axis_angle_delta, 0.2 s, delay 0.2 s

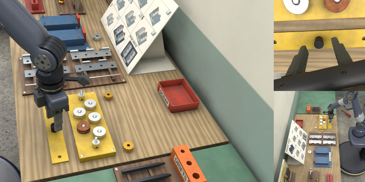R 415 -203 46, 0 0 -100, 26 -97 0, 48. Base. Camera 367 -879 719, 30 71 -64, 95 -31 10

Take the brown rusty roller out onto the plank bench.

position: 6.1 -2.3 4.0; rotation: -0.01 -0.01 -1.00 11.4
